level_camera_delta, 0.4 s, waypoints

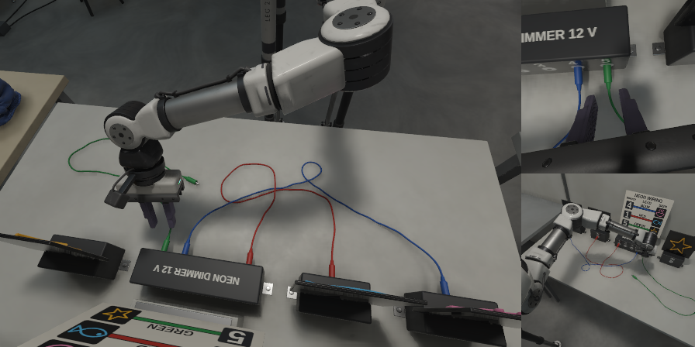R -239 538 168, -4 89 -46, -100 -5 0, 29. Base. Camera 626, -5 89 46, 100 5 0

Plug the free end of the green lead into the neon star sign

R503498578500437507500 B500500500
